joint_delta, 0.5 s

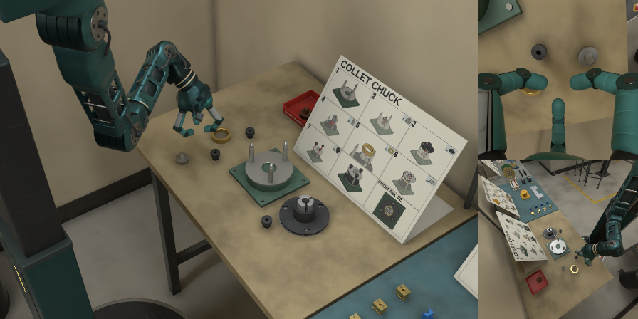R joints -36 7 95 -44 -99 -98, 405 133 932, 3 -4 -100, -58 81 -5, 33, tips 0 -24 136, 22 12 136, -22 12 137. Torso joints 836. Base. Camera -266 -998 2101, 41 58 -70, 81 -59 -1

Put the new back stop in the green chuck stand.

R449450524528426630501t500500500i500500500m500500500 B500500500
